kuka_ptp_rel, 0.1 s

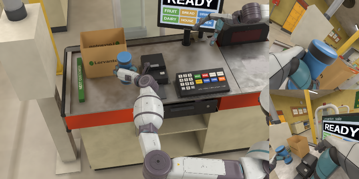R joints 34 126 40 117 101 -49 93, 691 -200 361, 33 57 -75, 91 -40 9, 119, tips 21 -14 152, 30 130 154, 6 130 155. L joints -43 139 92 95 -147 48 -35, 1016 70 173, 61 -72 -34, -76 -65 0, 37, tips 20 -28 151, 30 -82 153, 6 -88 154. Torso joints 196. Camera 139 1032 1328, 45 -53 -72, -79 -61 -5

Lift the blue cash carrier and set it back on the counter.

R: PTP_REL {A1 -1.47, A2 2.57, A3 0.90, A4 -1.91, A5 1.35, A6 -0.42, A7 -0.58}
L: PTP_REL {A1 0.43, A2 -0.61, A3 0.46, A4 2.83, A5 0.45, A6 1.40, A7 0.50}
L: GRIP(21.6)
